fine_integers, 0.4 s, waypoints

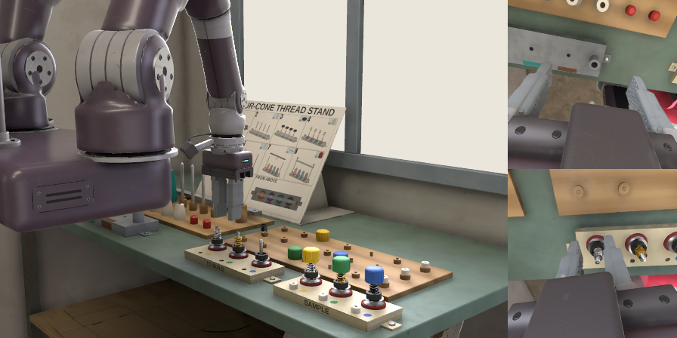R 405 46 83, -1 0 -100, 14 -99 0, 29. L 395 311 190, 0 0 -100, 0 -100 0, 94. Base. Camera -360 -944 385, 63 75 -17, 76 -65 -1
40477,4581,8326,-31325,-2146,129,2873,39523,31104,18994,31406,-1,-23,9400,0,0,0

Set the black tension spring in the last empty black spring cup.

49348,6625,7039,-29793,-9697,97,2872,39610,31127,18950,31409,0,-50,9400,10,3,0
